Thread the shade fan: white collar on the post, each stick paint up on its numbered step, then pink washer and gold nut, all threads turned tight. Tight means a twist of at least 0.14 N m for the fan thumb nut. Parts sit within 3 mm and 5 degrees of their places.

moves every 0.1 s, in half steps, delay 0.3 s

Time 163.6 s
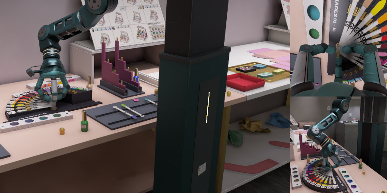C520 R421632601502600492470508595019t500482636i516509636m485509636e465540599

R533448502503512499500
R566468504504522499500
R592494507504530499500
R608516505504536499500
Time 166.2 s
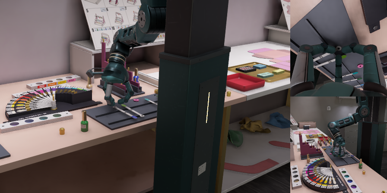C520 R477635605500600500536500593020t500482636i516509636m484509636e509549568

R500502500
hold
Rt500503500i498499500m502499500
Rt500505500i496497500m504498500
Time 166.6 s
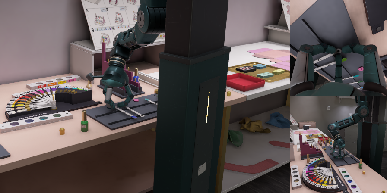C520 R477638605500600500536500593020t500482636i516509636m484509636e508549569

hold
R500502500t500504500i496498500m504498500
Rt500501499i497499498m502499499
R500500500t500502498i496498497m504498497
hold
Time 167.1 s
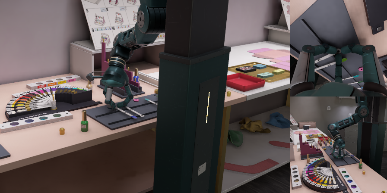C520 R477638605500600500536500593012t500486636i513507637m487507636e508549569

Rt500503498i497498498m505497497
hold
hold
R500496500
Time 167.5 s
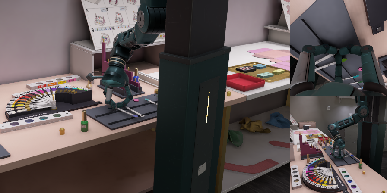C520 R477638605500600500536500593009t500486636i509505634m488507636e508549569

R500490500
R496480499500494500500
R492474499500488500500
R485478500501476503500
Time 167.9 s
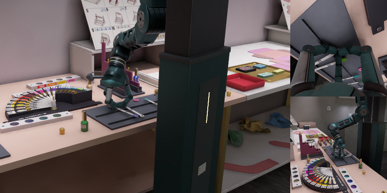C520 R477638605500600500536500593007t500486636i507504633m488507636e509549569

R479486500503466503500
R473490498503460503500
R471490499503460503500
R473492500503460503500
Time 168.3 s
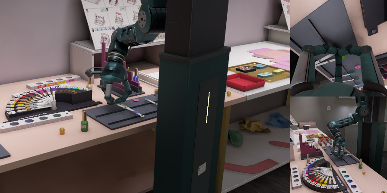C520 R475633605499600501528500596007t500486636i507504633m488507636e510549568

R475492498503460503500
R474492496503460503500
R473492498503460503500
R473494498505460504500
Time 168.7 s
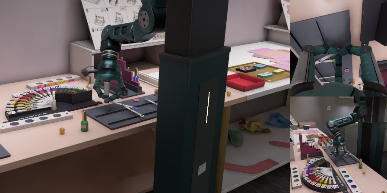C520 R470631605497600503499497600007t500486636i507504633m488507636e510549572

R475494500505462504500
R475492500506462502500
R473492498506460502500
R474492496508460502500
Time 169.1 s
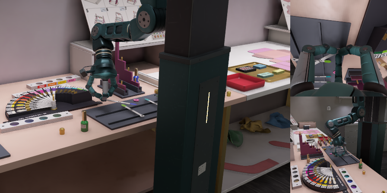C520 R463630604493600505467493594007t500486636i507504633m488507636e508550577

R473492498508462502500
R475492500508462502500
R475494500508460502500
R473494498510460503500
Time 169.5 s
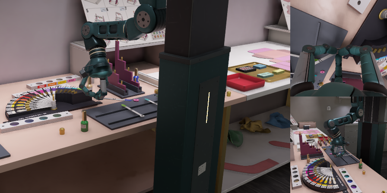C520 R458628604490599507442488581007t500486636i507504633m488507636e506550579

R473492498510462503500
R475490498511462504500
R477488499512462502500
R478488497514462502500
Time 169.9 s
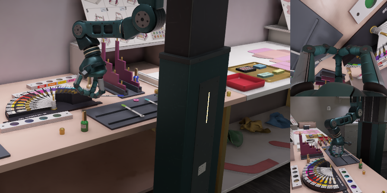C520 R452626603485598510422482560007t500486636i507504633m488507636e504550581

R476486496514462502500
R474484496514462502500
R471484499513462500500
R468488502511462497500
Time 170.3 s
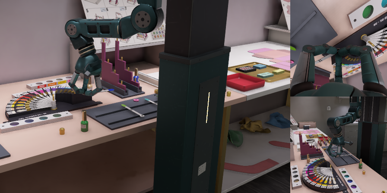C520 R447624603480597514409477535007t500486636i507504633m488507636e504550581

R463490505511462497500
R458492505508462494500
R454494506507462492500
R452496506504464489500
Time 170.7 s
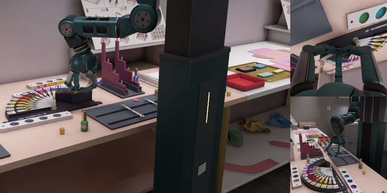C520 R441621603476596516403475506007t500486636i507504633m488507636e500550582

R451498503500464485500
R450500499495464482500m504497497
R453500495492466479500
R461500490491470476500
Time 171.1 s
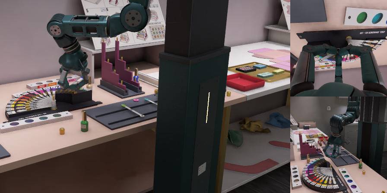C520 R433620604478596515404481482007t500486636i507504633m488507636e493549583

R471500486490474478500
R482502486491480482500
R491502489492488487500m504496497
R498500493496494492500m504496497
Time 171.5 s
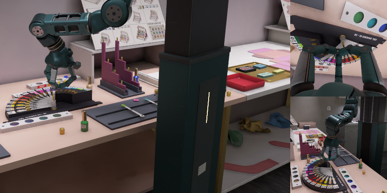C520 R423620603490599506409493459007t500486636i507504633m488507636e477546585

Rm504496497
Rm503496497
Rm503496497
Rm503496497
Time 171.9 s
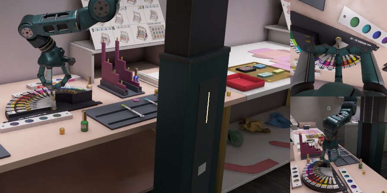C520 R421620600500600500414500450007t500486636i507504633m488507636e468543585

Rm503496497
Rm503496497
Rm503496497
Rm503496497
Rm503496497
R500502500500502500500m503496497
R500512500503506499500m503496497
R499524502503510499500m503496497
R500524500502508501500m503496497
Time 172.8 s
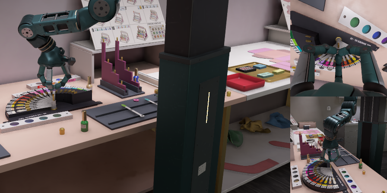C520 R421621601500600500413500450007t500486636i507504633m488507636e469543585

R500518500m503496497
R500516500m503496497
R500516500m503496497
R500522500m503496497
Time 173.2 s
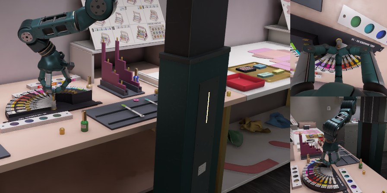C520 R421625601500600502411501455007t500486636i507504633m488507636e466542586

R500528500i501500502m503496497
R499526502t500504498i503501505m503496497
R501524504t500503499i501501505m503498499
Rt500501500i500500503m501500501
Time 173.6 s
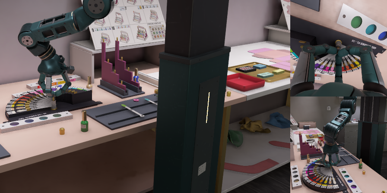C520 R421628600500600502411501455006t500486636i506504629m488507636e464541586

Rt500499501i500500502m499501502
Rt500498501i501500503m498501501
Rt500497500i502501505m498501500
R500512506t500497500i504502507m498501500
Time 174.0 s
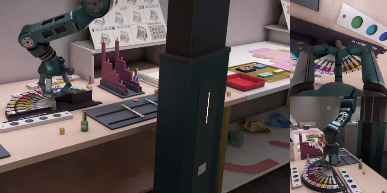C520 R421629600500600502411501455006t500486636i506503624m488507636e462540586

Rm498501500
Ri505503509
hold
Ri506503511
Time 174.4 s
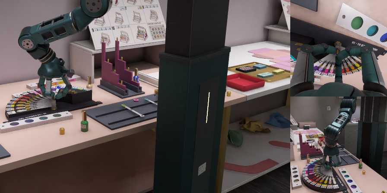C520 R421630600500600502411501455010t500483636i506503621m486508636e462540586

Ri506504512
Ri507504513
Ri508505514
R501506504i509505516
R501490504i510506517
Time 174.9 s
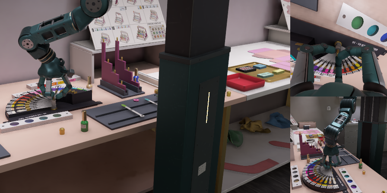C520 R421630600500600502411501455012t500482636i506504621m485509637e462540586

R503474505i511506518
R523466507498504506500i511506514
R544460512496506511500t500499500i501500500m499500500
R581476517497512516500i498499496
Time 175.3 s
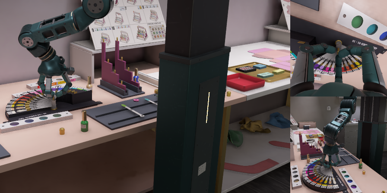C520 R421628601500600502411500455015t500482636i511507633m485509637e463541586

R604494523496518518500
R615508527496526511500i500500499
R612512525497530503500
R608516524497532495500
